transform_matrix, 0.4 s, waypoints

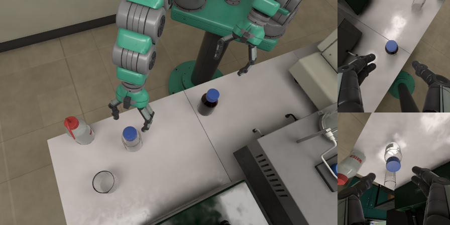R 830 -179 202, 34 2 -94, -4 100 0, 80, tips 0 -49 146, 12 48 147, -12 48 147. L 529 56 253, 41 -11 -91, -26 -96 0, 79, tips 0 49 145, 12 -47 146, -12 -48 146. Camera 1020 -30 815, -39 -7 -92, -35 94 7
right matrix: -0.940 -0.045 0.337 0.830 -0.042 0.999 0.016 -0.179 -0.337 0.001 -0.941 0.202; gripper: 0.080; thumb: 0.000 -0.049 0.146; index: 0.012 0.048 0.147; middle: -0.012 0.048 0.147
left matrix: 0.875 -0.263 0.406 0.529 -0.240 -0.965 -0.108 0.056 0.421 -0.003 -0.907 0.253; gripper: 0.079; thumb: 0.000 0.049 0.145; index: 0.012 -0.047 0.146; middle: -0.012 -0.048 0.146

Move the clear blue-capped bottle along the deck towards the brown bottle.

right matrix: -0.941 -0.041 0.337 0.836 -0.037 0.999 0.017 -0.179 -0.337 0.003 -0.941 0.178; gripper: 0.066; thumb: 0.000 -0.043 0.146; index: 0.012 0.038 0.147; middle: -0.012 0.038 0.147
left matrix: 0.882 -0.256 0.397 0.529 -0.234 -0.967 -0.103 0.056 0.410 -0.002 -0.912 0.253; gripper: 0.080
